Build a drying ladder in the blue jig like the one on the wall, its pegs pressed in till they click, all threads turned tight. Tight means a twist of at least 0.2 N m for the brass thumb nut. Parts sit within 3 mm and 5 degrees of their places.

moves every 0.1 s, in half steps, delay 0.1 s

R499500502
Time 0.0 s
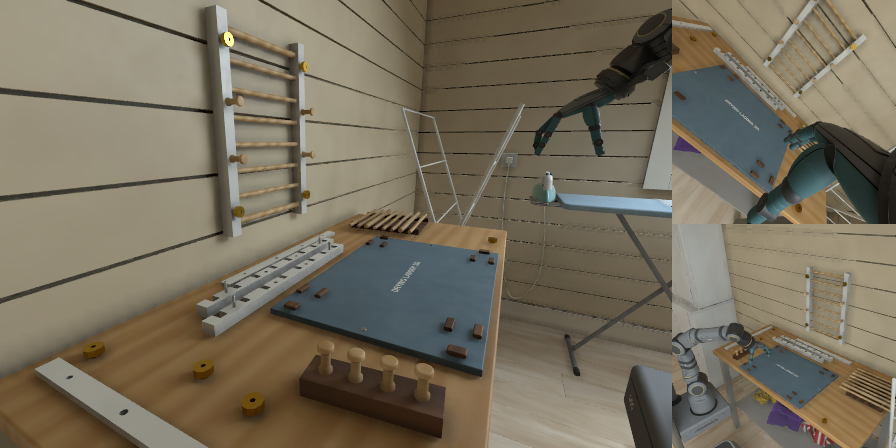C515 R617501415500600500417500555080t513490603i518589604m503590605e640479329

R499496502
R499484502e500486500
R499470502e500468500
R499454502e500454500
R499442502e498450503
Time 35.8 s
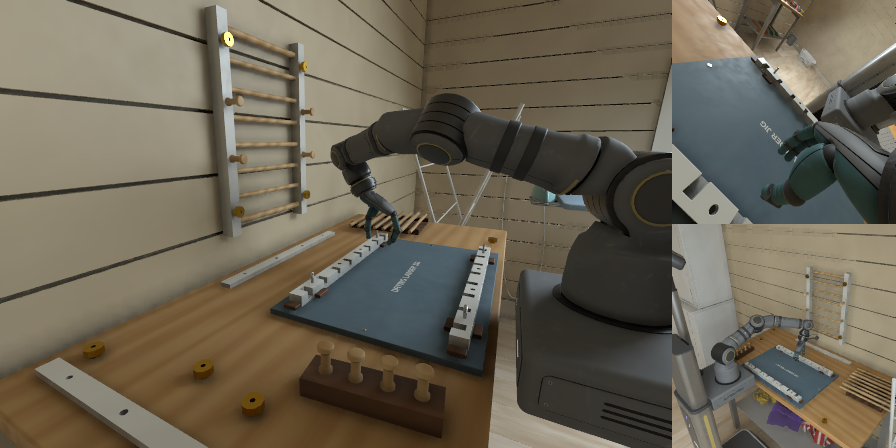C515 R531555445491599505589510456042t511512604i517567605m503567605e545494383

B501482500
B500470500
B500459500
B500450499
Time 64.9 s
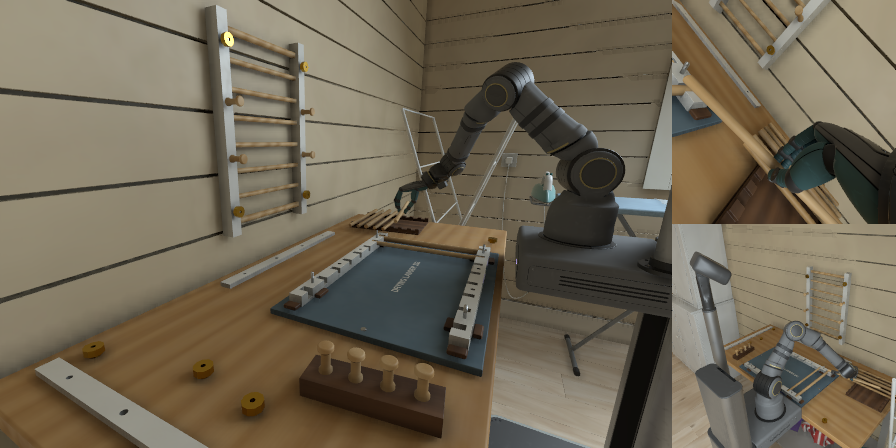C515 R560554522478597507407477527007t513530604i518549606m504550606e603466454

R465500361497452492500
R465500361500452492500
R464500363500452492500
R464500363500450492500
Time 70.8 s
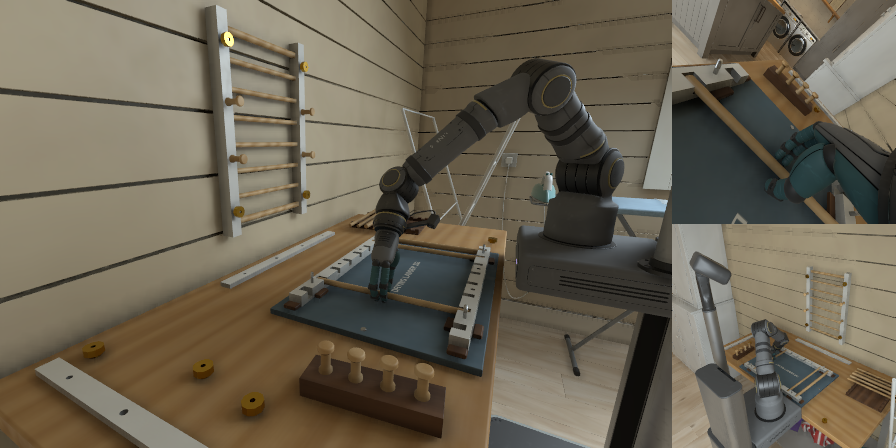C515 R526567393501600499453500412025t511520604i518557605m504558606e597473413

hold
hold
R502480510t502500500m500499499
R505462524t503507499i499495499m500496499
R514448562500502500500t502501500i500498500m500498500
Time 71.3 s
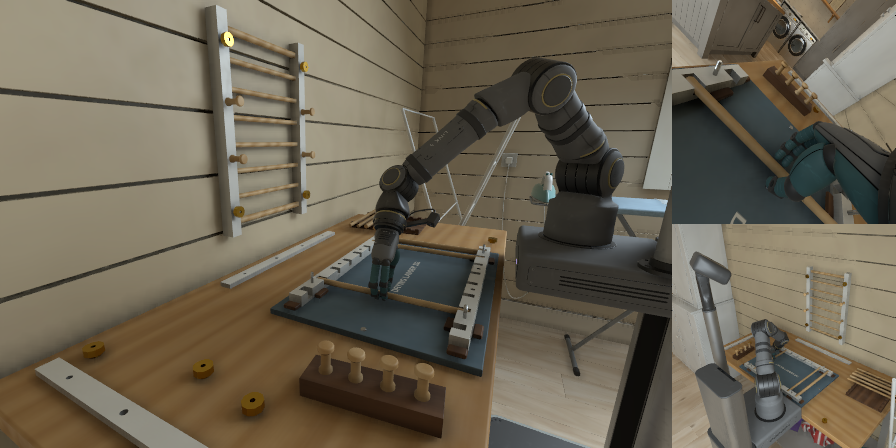C515 R526565393501600499453500412022t512522604i518556605m504556605e598473414

R521450598497508500500t501506499i500496499m500498499
R527462626497518500500t501515495i500490497m500495498
R529476639496528502500t500501500i500499500m500499500
R529488642494536503500t500505499i500496499m500498500
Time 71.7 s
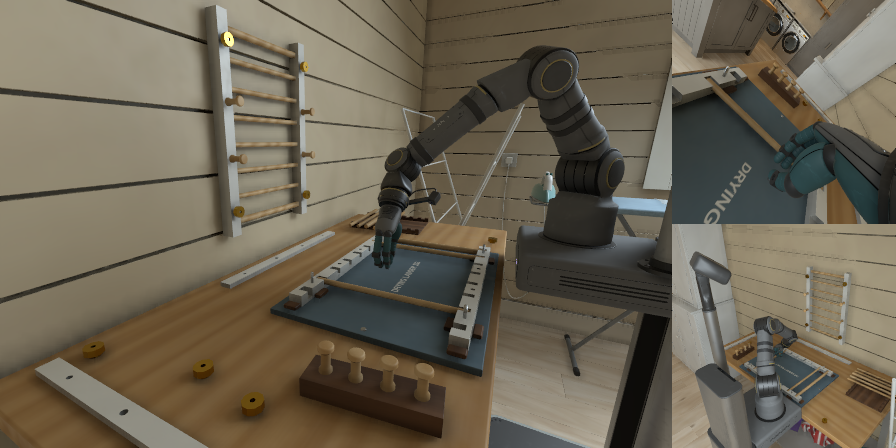C515 R530557411500600498447498415005t513532602i518549603m504552604e602466420

R531496643496542504500t499491503i500507502m500503501
R531500640496546504500e514484538
R531500640496548504500e508488535
R531500640495548506500e504494537
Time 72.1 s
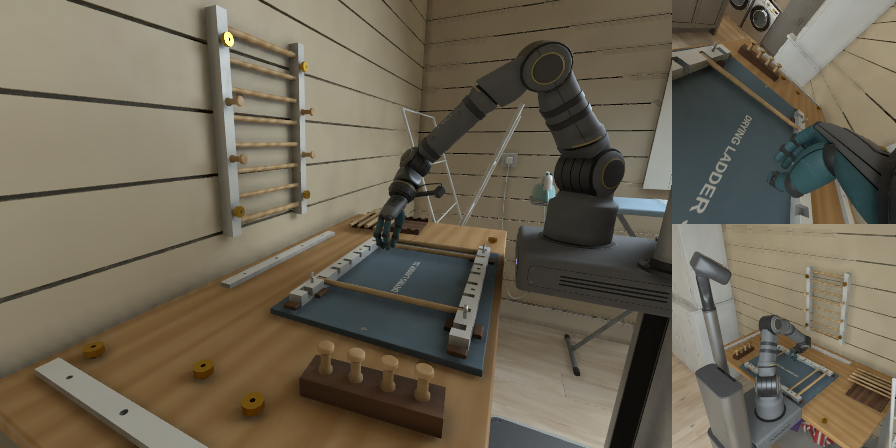C515 R535556437496600495426494432015t512526604i518554605m504554605e605461428

R531500643496546507500
R531500643496546507500
R531500640499546507500
R531500640499548507500
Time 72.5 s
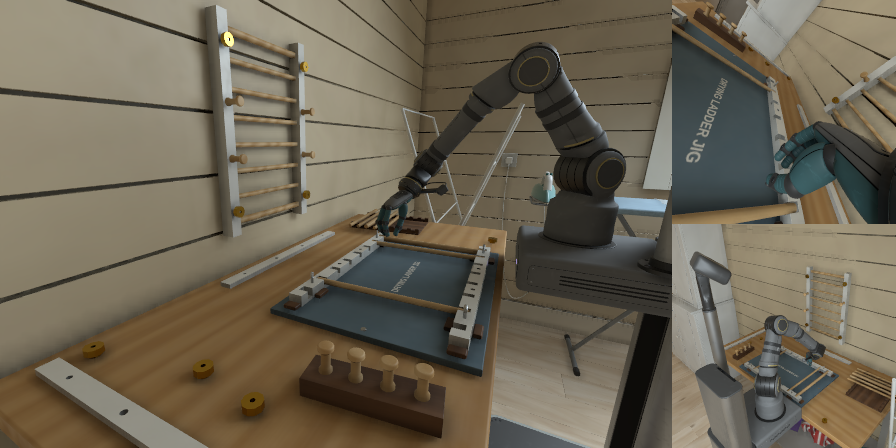C515 R540556463490599494410488458018t512524604i518555605m504555605e606460436

R531500640499548507500
R531500640499548507500e484518537
R529500639500546508500e482522537
R529500639502546507500
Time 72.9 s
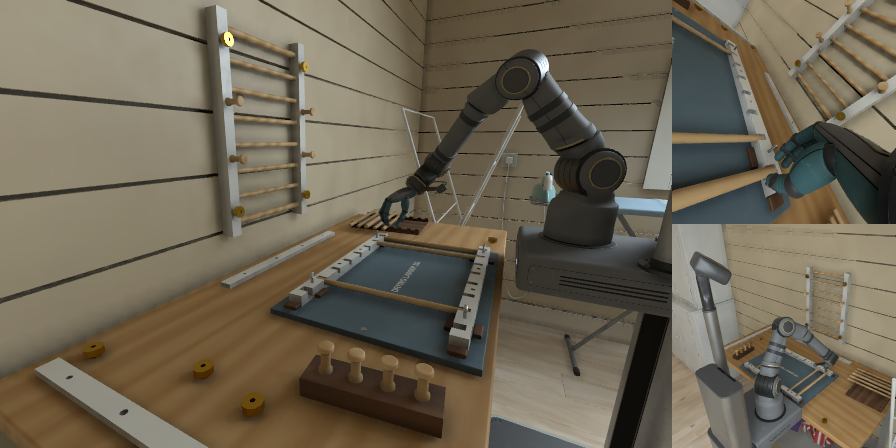C515 R546556489484599497402484487018t512524604i518555605m504555605e604462443

R529498639502548507500
R531500638502548507500
R531500638503546508500
R531504638503544508500
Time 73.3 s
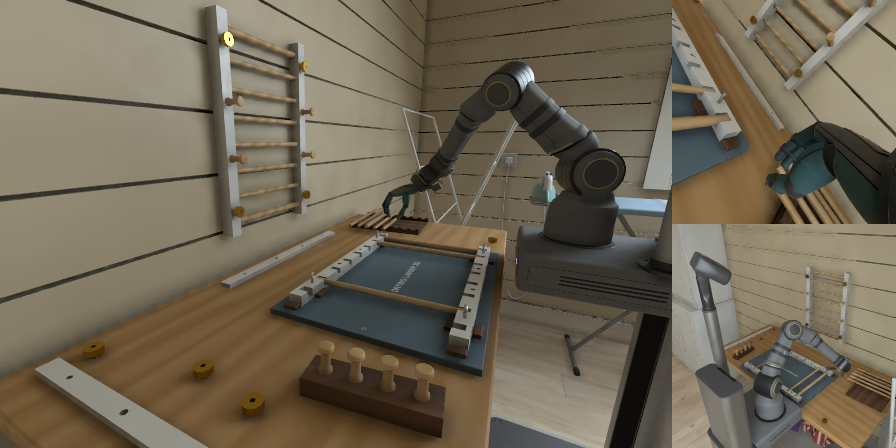C515 R551556515480598502403479516018t512524604i518555605m504555605e601467452

R529506639504540507500e485544554
R529514636503532506500e485556563
R527522629503522503500
R521532598
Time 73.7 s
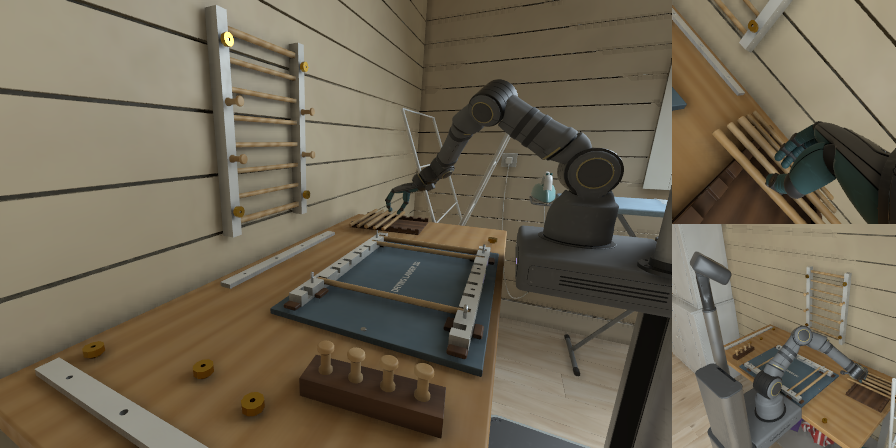C515 R557558541477597509411475538018t512524604i518555605m504555605e598475462

R512534563501504501500
R504524528
hold
hold
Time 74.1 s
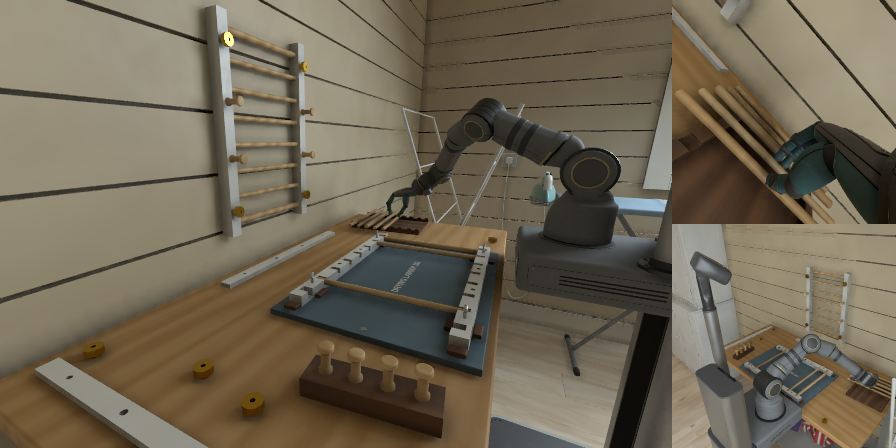C515 R559563552477597510412475541018t512524604i518555605m504555605e598484472

hold
R500500500
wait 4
R500500497
hold
hold
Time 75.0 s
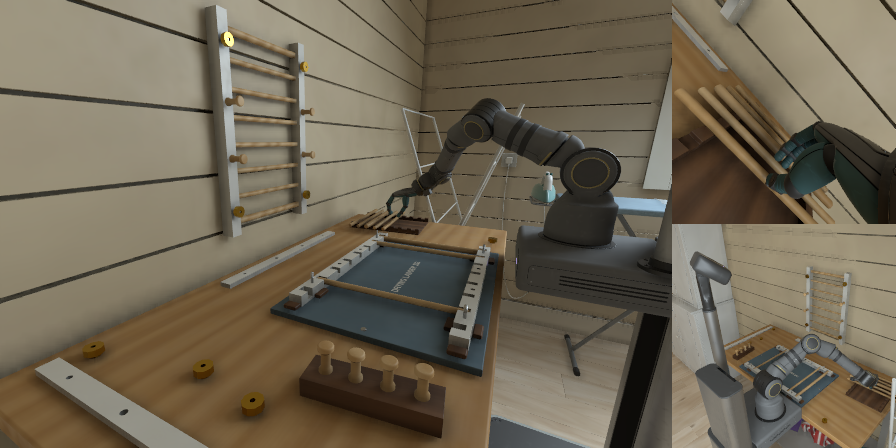C515 R559563552477597511412474541018t512524604i518555605m504555605e598485472

hold
R503508500
R504516501
R504522501
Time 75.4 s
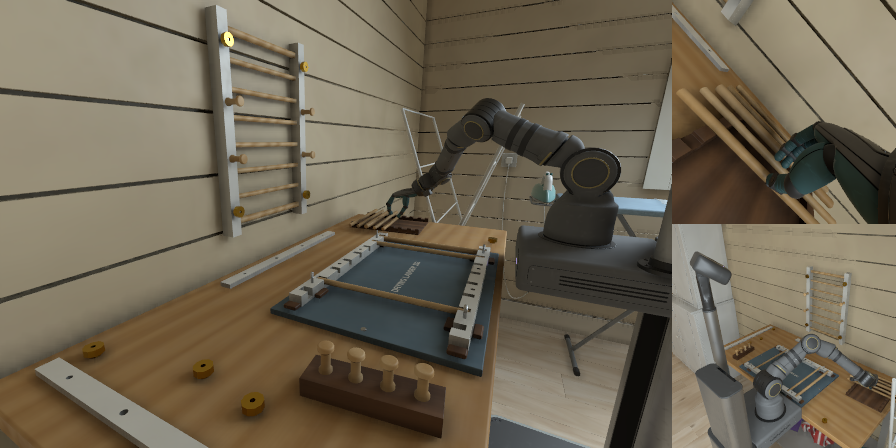C515 R559564552477597511412474541018t512524604i518555605m504555605e598485472

R501522501
R500518500
R500512500
R500506500
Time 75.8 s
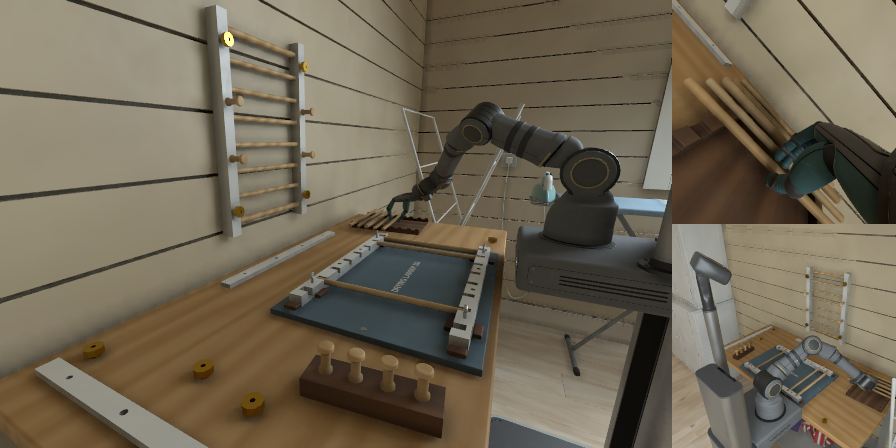C515 R559568552477597511412474541018t512524604i518555605m504555605e598487474

hold
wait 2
Rt501506500i500493500m500494500
hold
hold
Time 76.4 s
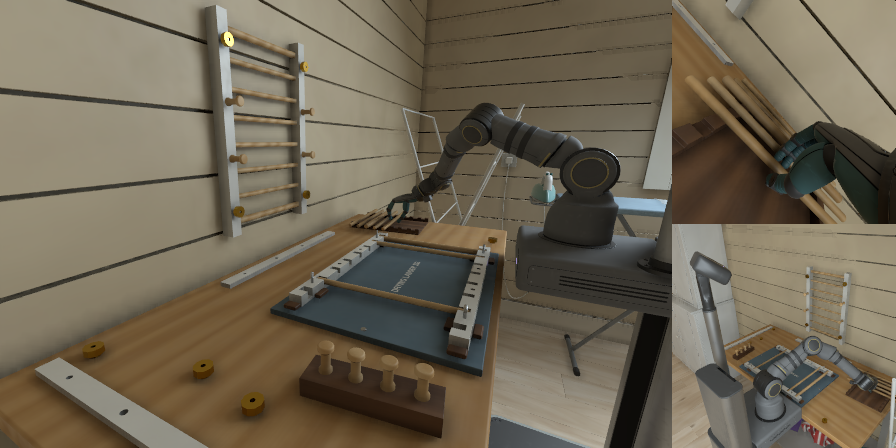C515 R559569552477597511412474541016t512525605i518554605m504554605e598487474

Rt500504500i500496500
Rt500506499i500495499m499497500
Rt501509498i500493498m499496500
Rt501511497i499492497
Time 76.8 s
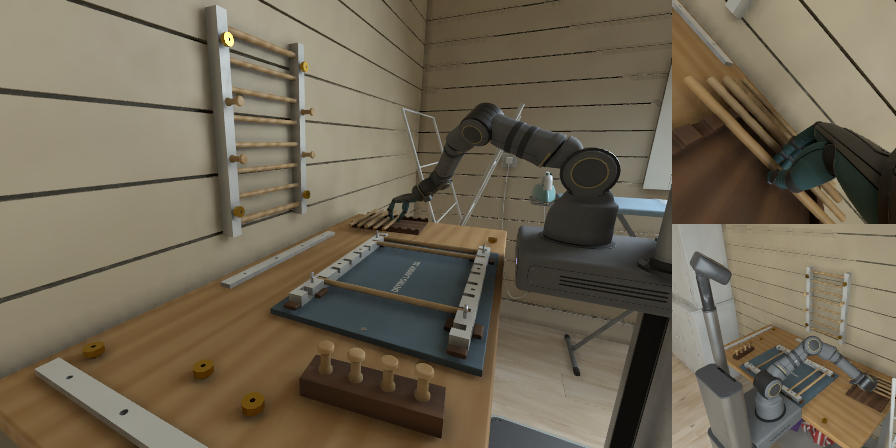C515 R559569552477597511412474541008t513528605i518549606m503550606e598487474

Rt501512497i499491497m500495499
Rt501514496i499491496m501495498
Rt501515494i499490495m501496496
hold
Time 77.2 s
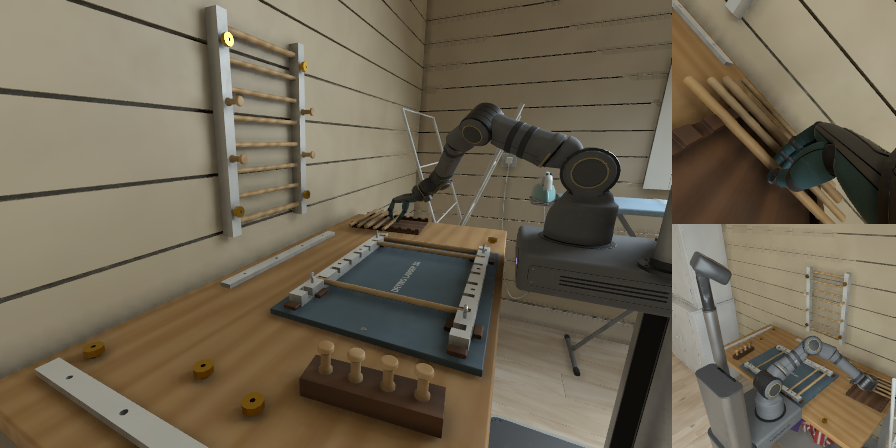C515 R559569552477597511412474541007t513529605i518548606m503549606e598487474

hold
R500500500
hold
R501494499
R500486497
R498468490
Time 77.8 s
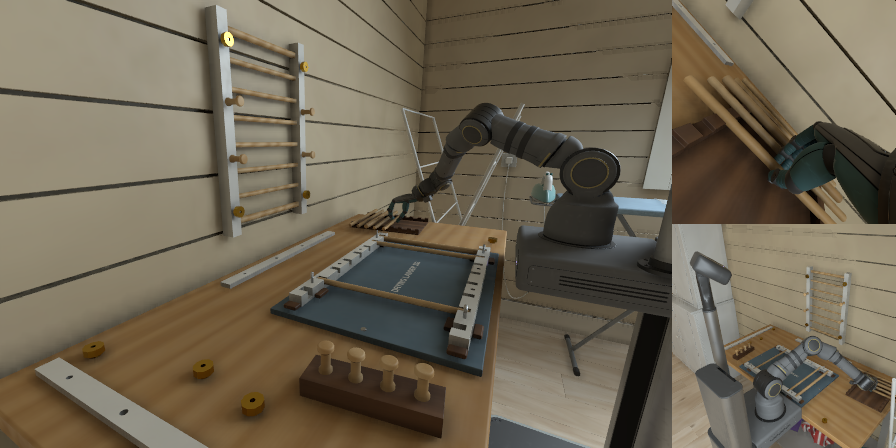C515 R559569552477597511412474541007t512529604i517549605m503549604e598487474

R496452477
R491440445500496500500
R487440411500492500500e503430429
R479454382500480497500
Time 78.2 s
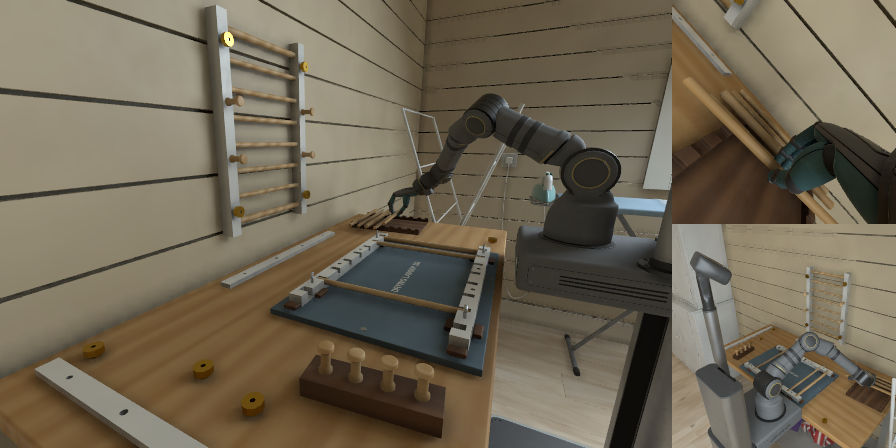C515 R559561548477597511412474540007t512529604i517549605m503549604e599480469

R475470368497468494500
R475484362497458492500
R475492359497452492500
R475498359498448490500
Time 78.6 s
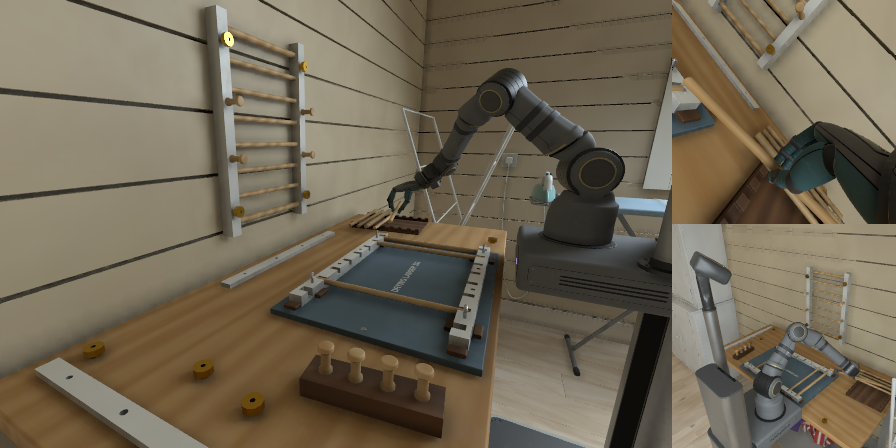C515 R555555524478597506406477525007t512529604i517549605m503549604e601469456

R475500359498446490500e512474451
R474500361498446490500
R472500360500446492500
R474500358501448490500
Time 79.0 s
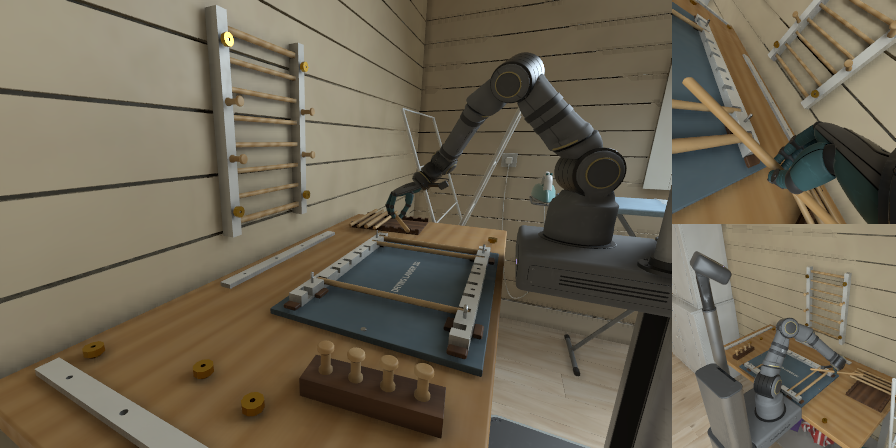C515 R550554498483598499402483493007t512529604i517549605m503549604e604463447

R475500359503448491500
R475500359503448491500
R474500361503448491500
R474500361503448491500
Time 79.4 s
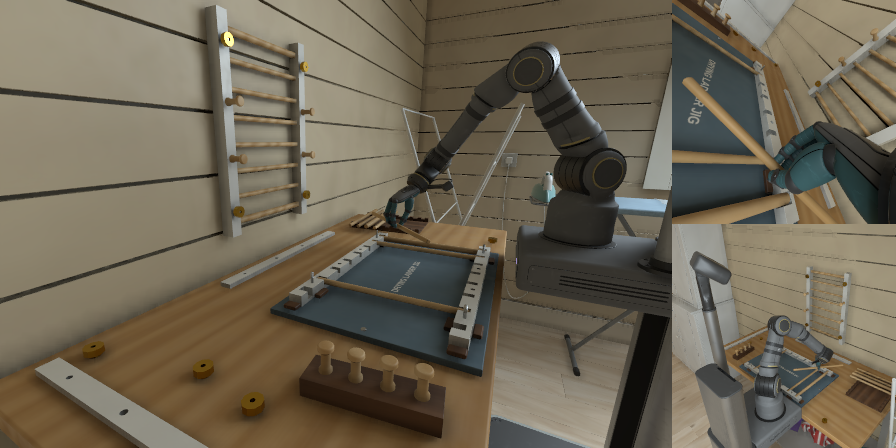C515 R546554472489599497409488461007t512529604i517549605m503549604e608459439

R474500361504448493500e501500457
R475500359504448493500
R475500359505448494500
R474502361505450494500
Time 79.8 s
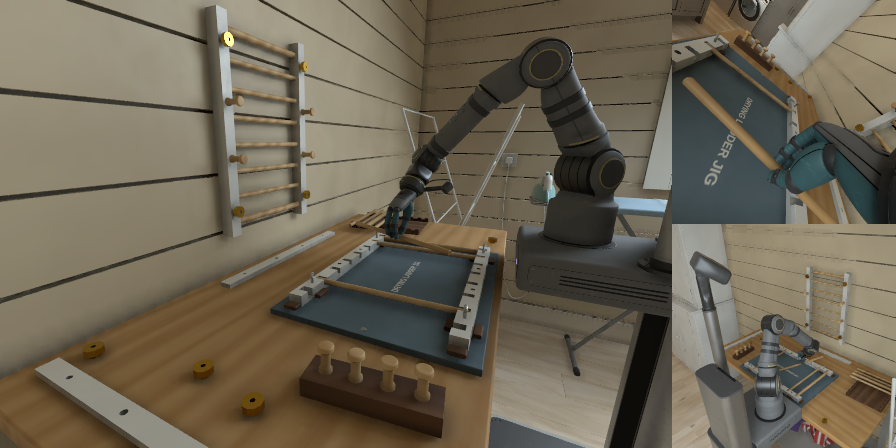C515 R541555446495600497426494433007t512529604i517549605m503549604e608459432

R474506361505454494500
R475514362504466496500
R478520371501476499500
R484530403500488500500
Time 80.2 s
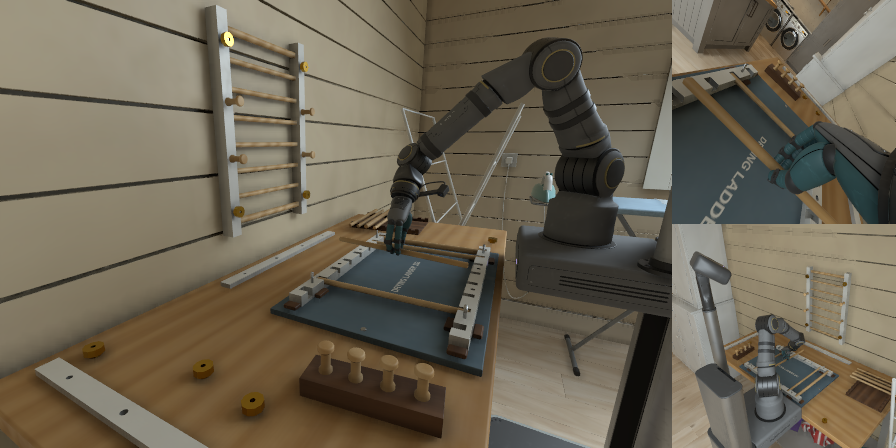C515 R537556419500600500449500414007t512529604i517549605m503549604e606461424

R491534439
R496524475
R500510492
hold
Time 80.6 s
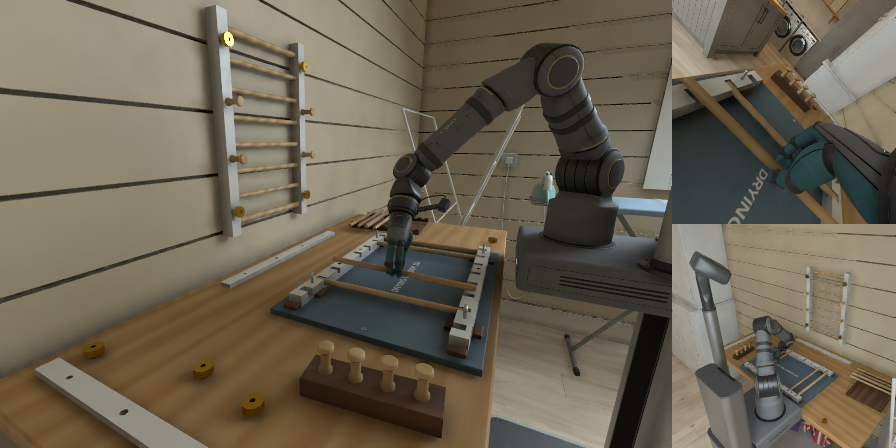C515 R534562405500600501453501411007t512529604i517549605m503549604e603465419

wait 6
R500498503
hold
hold
R499498504
R495500506499500499500
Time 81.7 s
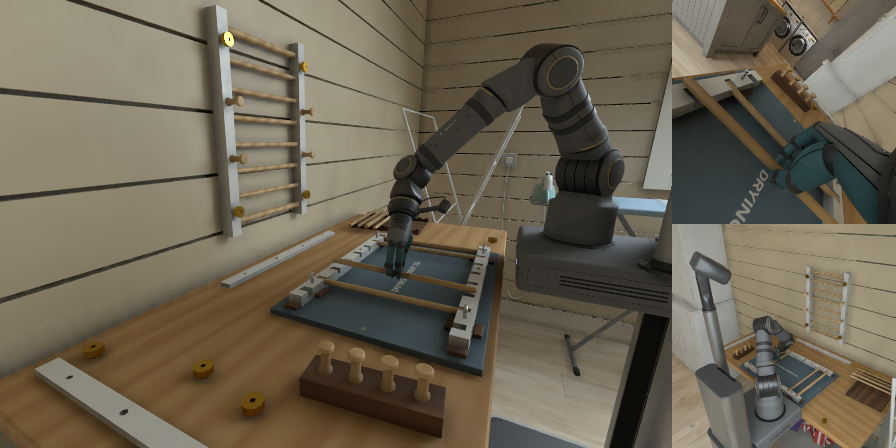C515 R534562405500600500453500412007t512529604i517549605m503549604e603465419

R492500506498500496500
R489500506497498494500
R492500503497498494500
R499502501496500493500
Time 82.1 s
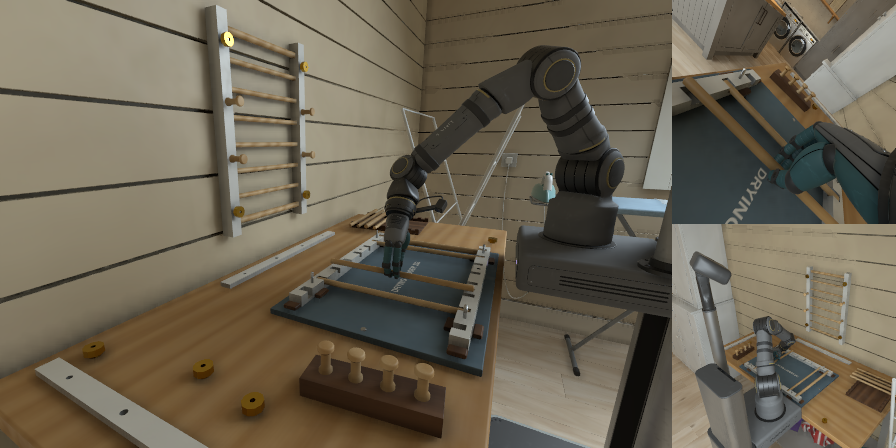C515 R533562406502600499454500411007t512529604i517549605m503549604e602466419

R503506500496500493500
R503510500
R500512503
R497510503
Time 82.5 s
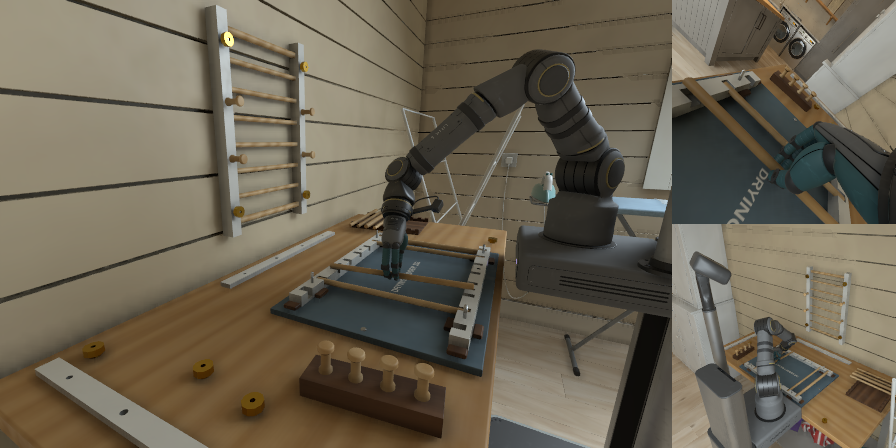C515 R533563406506600497454500411007t512529604i517549605m503549604e600468419

R496508504
R496506504499500499500
R496506504500500500500
R499506504501500501500
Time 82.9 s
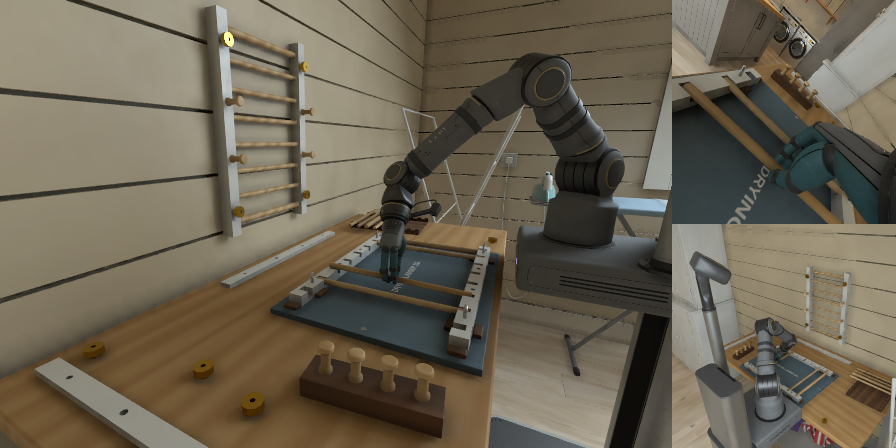C515 R532565406506600497454500411007t512529604i517549605m503549604e598469419

R501508501503500506500
R503508500503500506500
R503508500
R501506501501500501500
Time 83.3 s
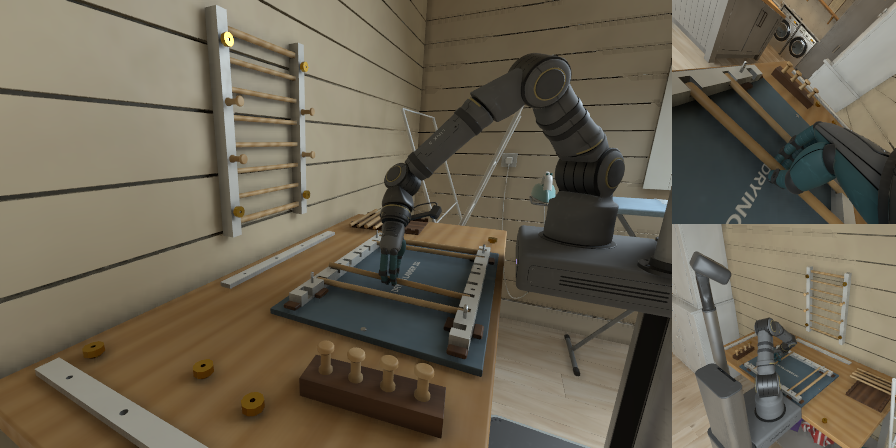C515 R532566406504600498454500411007t512529604i517548605m503549604e598469419

hold
Rt499495502i501504502m500502502
hold
Ri501503502m500503502
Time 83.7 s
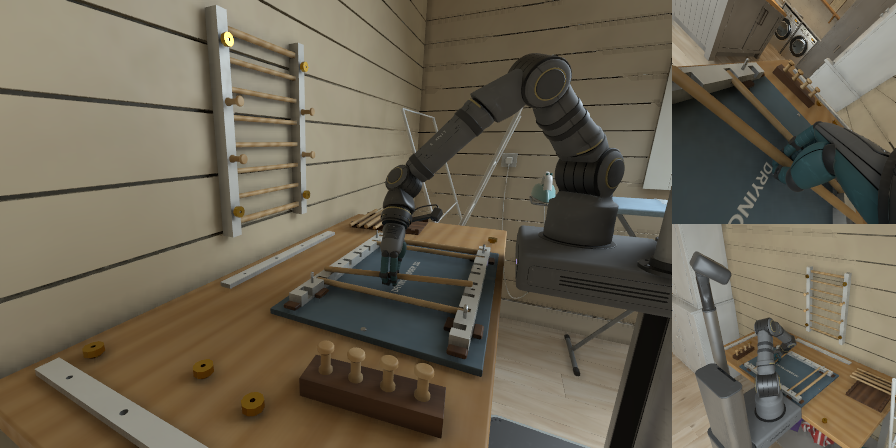C515 R532567406503600499454501411000t512536602i517545603m504546603e598469419

hold
hold
hold
hold
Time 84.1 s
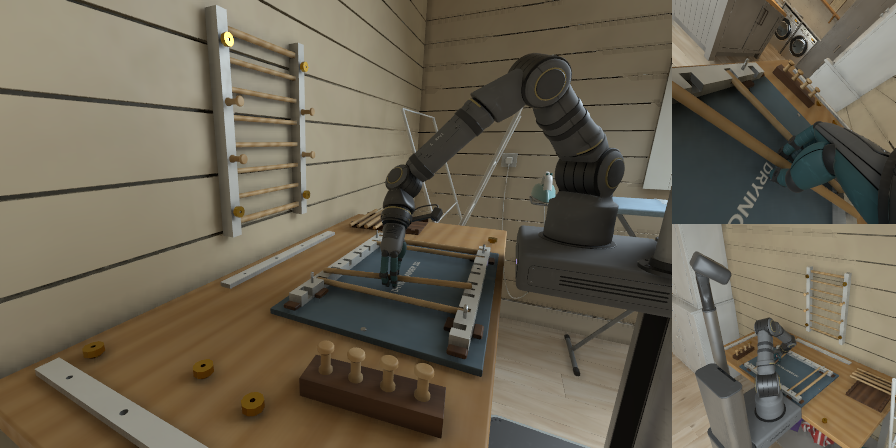C515 R532567406503600499454501411004t512532604i518548605m504549605e598469419

Rt499491500i500509500m500508500
hold
hold
hold
hold
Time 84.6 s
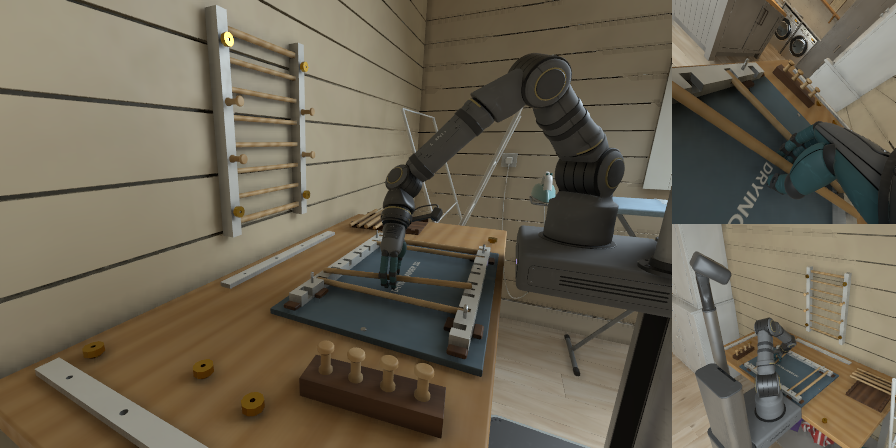C515 R532567406503600499454501411019t511524604i518556605m504556605e598469419

hold
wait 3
R501496501500494500500t502502500i500498500
R501492501500488503500t503508498i500494498m500498499
R500488500502480504500t502502500i500498500m500499500
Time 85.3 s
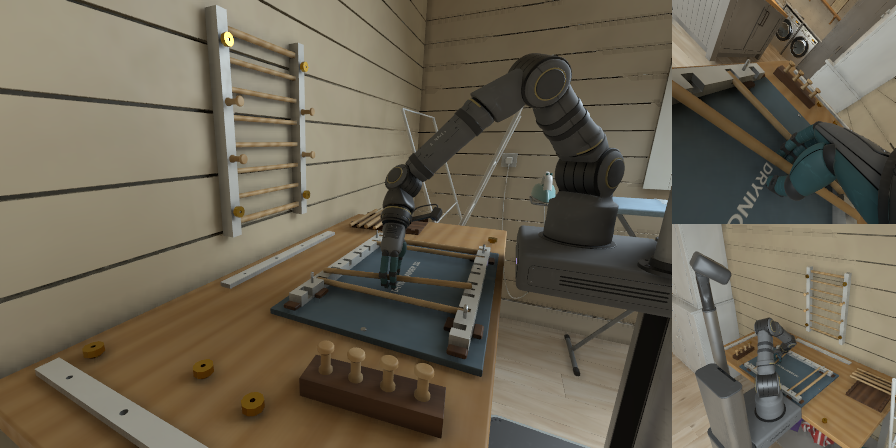C515 R532567406503600499456501410020t511524604i518556605m504557605e598469419

R501484499502474504500t501507499i500495499m500498500
R501486499502474504500t501511497i499493498m500496499
R503488500500480503500t500497501i500502501m500499501
R501492501499488501500t500493502i500504501
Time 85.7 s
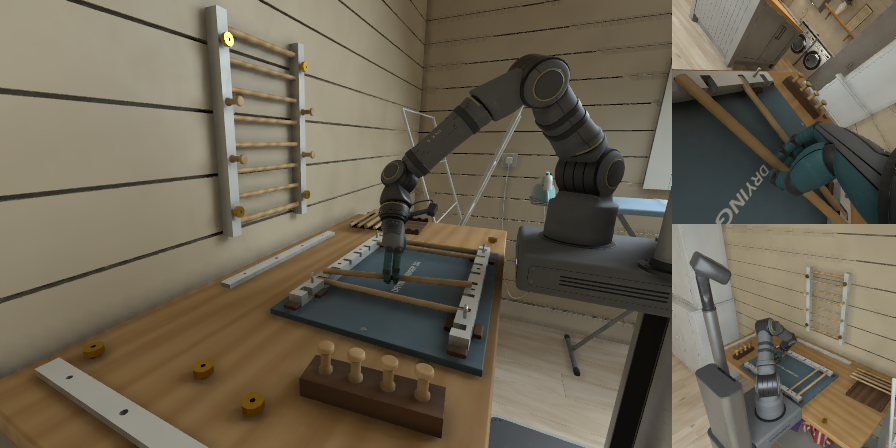C515 R532564406500600500470501405008t513531603i518551604m504554604e598470419

Rt500491502i500505501m500501501
Rt500496501i500502500
Rt500499500
Ri500499500
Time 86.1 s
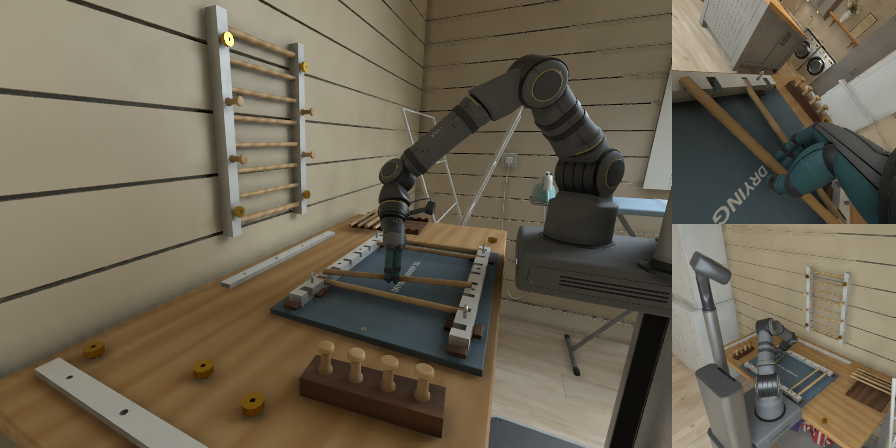C515 R532564406500600500473500404019t513523605i518555605m504554606e598470419

hold
hold
Rt500507500i500494500m500494500
Ri500493500
hold
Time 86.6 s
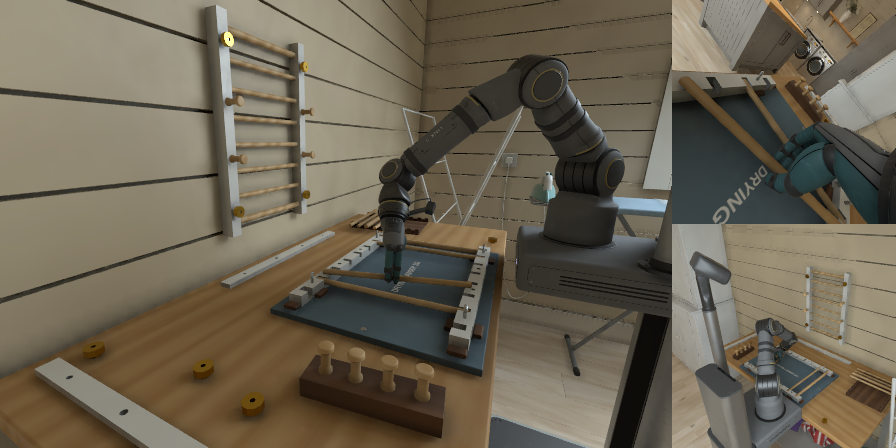C515 R533564406500600500473500404013t513526605i518552606m504552606e598470419

Rt500504499
Rt501506499i500496499m500497499
Rt501509498i500495499m500496498
Rt501511497i500494498m500495497
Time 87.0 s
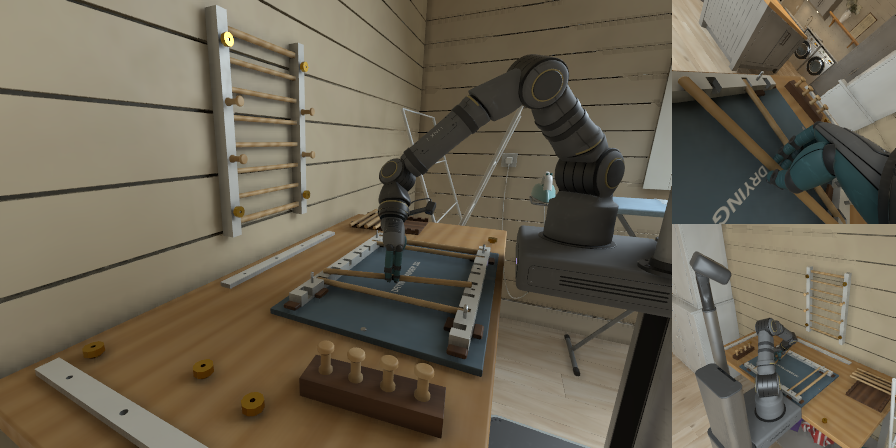C515 R533564406500600500473500404009t513528605i518549606m503550606e598470419

Rt501513496i500493497m500495496
Rt501514495i500492496m500494496
Rt501516494i499491496
hold
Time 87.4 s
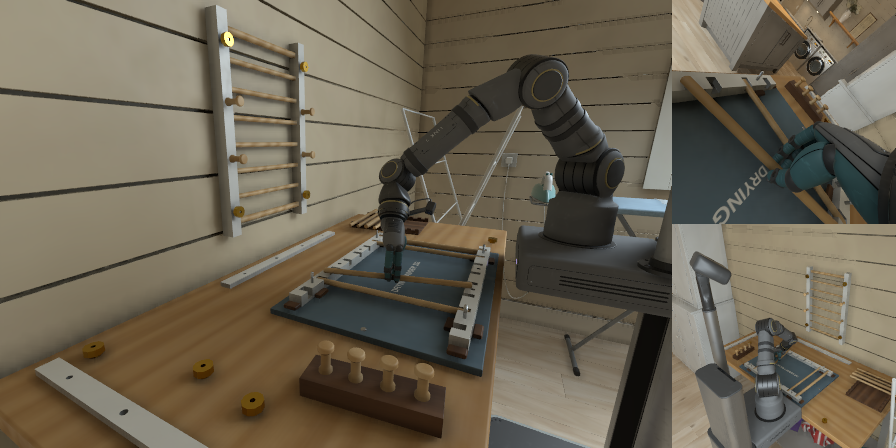C515 R533564406500600500473500404007t513529605i519549605m503549604e598470419

hold
R501492501
R501484501500504500500
R504482501500518500500
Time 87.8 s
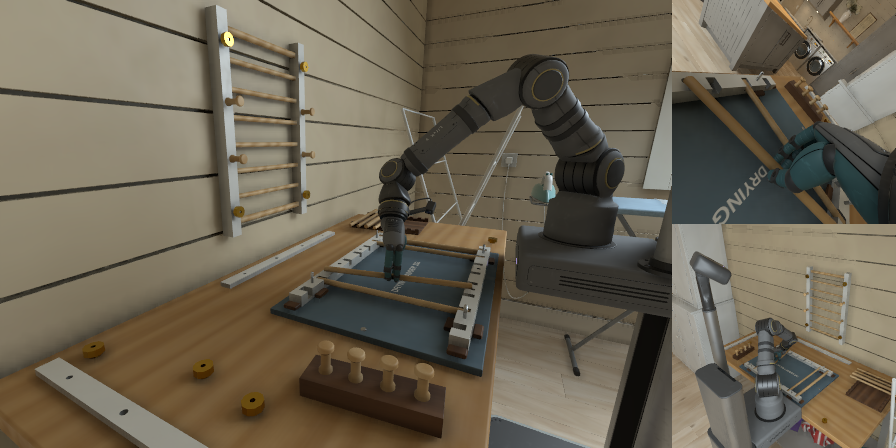C515 R533563406500600500473500404007t513529605i518549605m503549604e598470420

R506488500500530500500
R507492501500532500500
R506496503500526500500
R503498503500516500500
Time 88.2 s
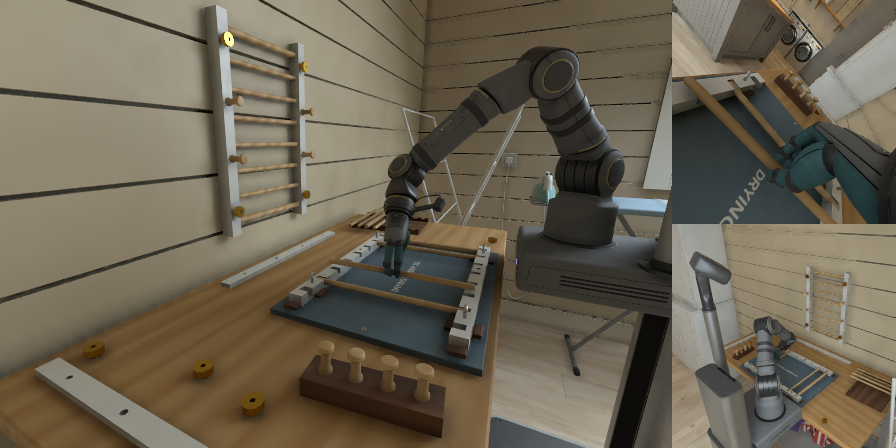C515 R534561405500600500458500409007t513529605i518549605m503549604e602466419

hold
hold
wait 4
R499500501499498499500
R494502503497498497500
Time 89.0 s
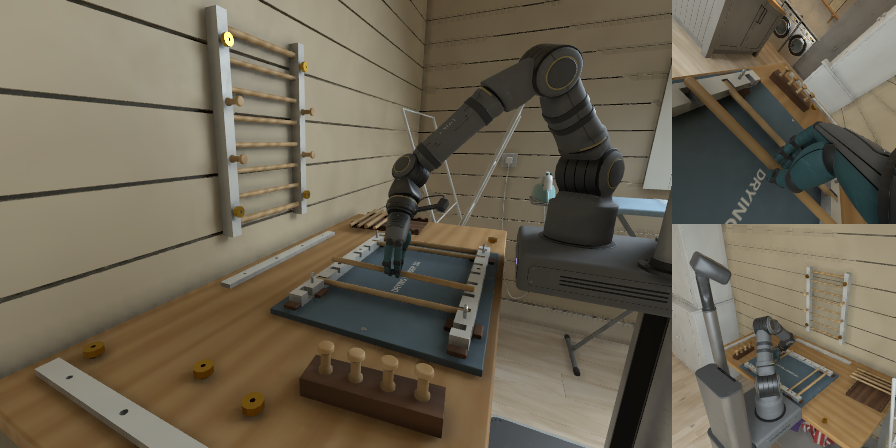C515 R534561405500600500453500412007t513529605i518549605m503549604e603465419

R494504503497498494500
R497506503496500493500
R503506500
R503508500497500497500
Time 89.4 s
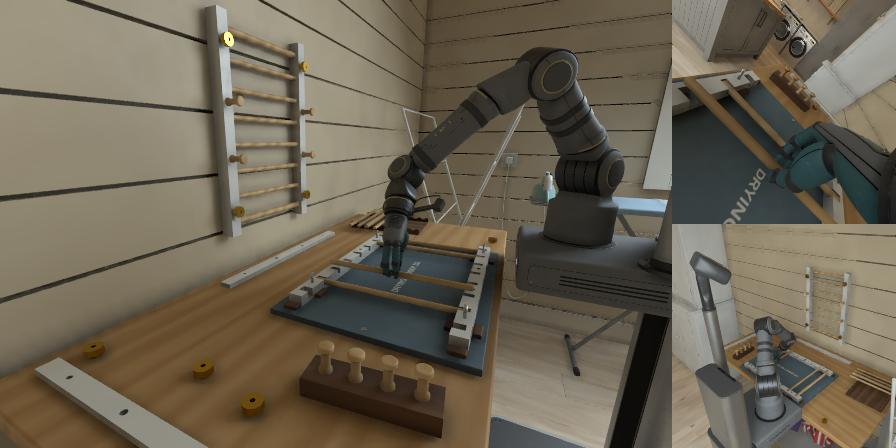C515 R533562406503600498454500411007t513529605i518549605m503549604e601467419

R501510501
R499512504499500499500
R497510506
R496506504
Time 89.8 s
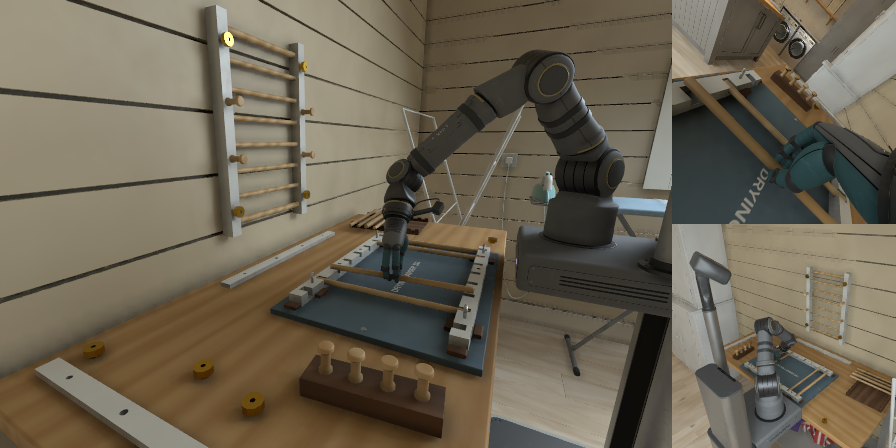C515 R533564405505600497454500411007t513529605i518549605m503549604e600468419

R496504504
R496506504501500501500
R499508504503500503500
R500508503503500506500
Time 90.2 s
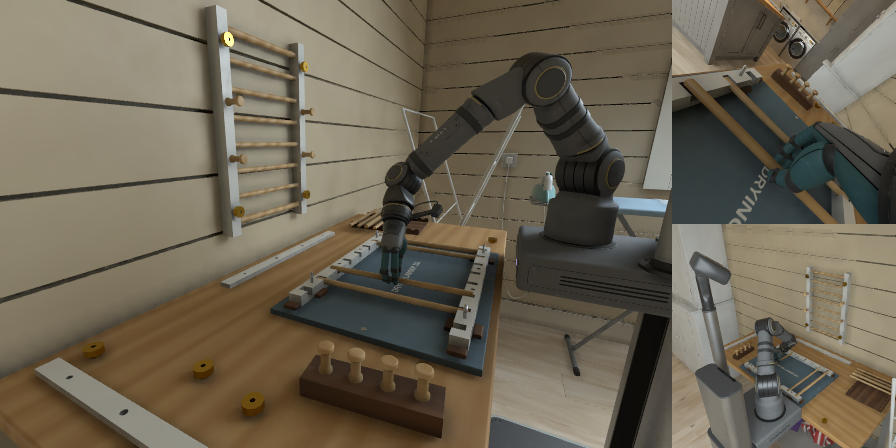C515 R533565406505600497454500411007t514529605i518549605m503549604e599469419

R500506503503500506500
hold
hold
hold
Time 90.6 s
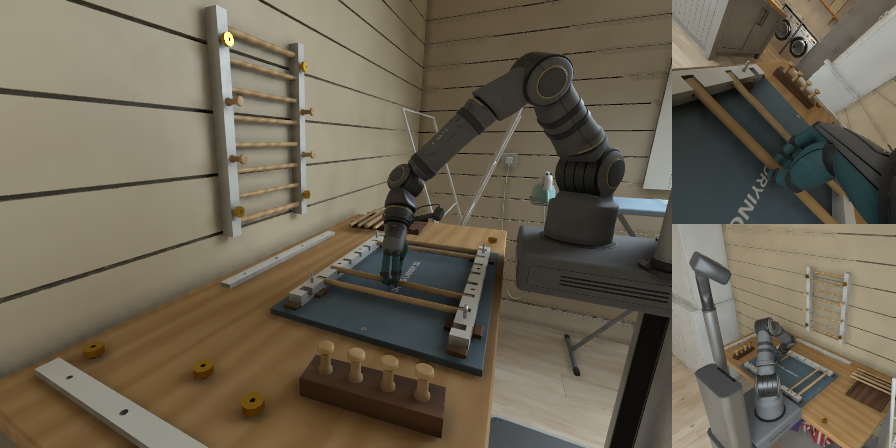C515 R533566406502600499454500411007t514529605i518549605m503549604e599469419

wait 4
R497496503
R497492503
R497486503
R499482504499500499500t498502499i500499500m501500501
R499480504t498503499i500498500m501500502
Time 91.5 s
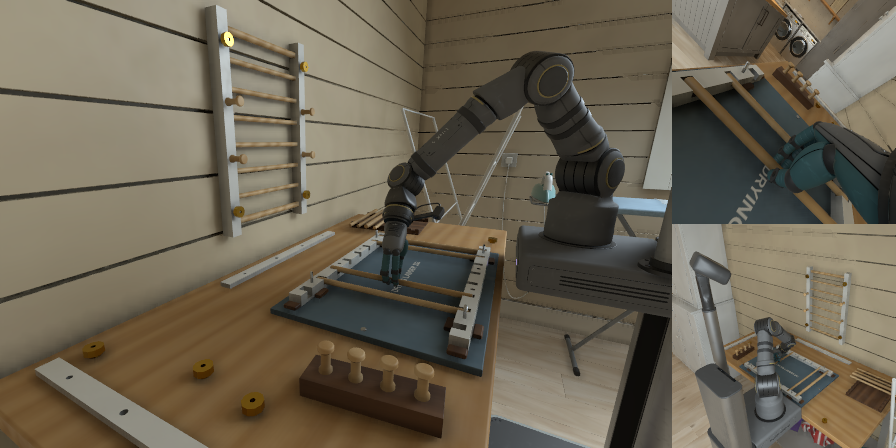C515 R533565406502600499454500411007t514529605i518549605m503549604e600468419

R499482504t497505499i500497500m501500503
R496484504t498507499i499494500m501498502
R495488506t499509498i499492498m500497500
Rt500510497i499491497m500496497
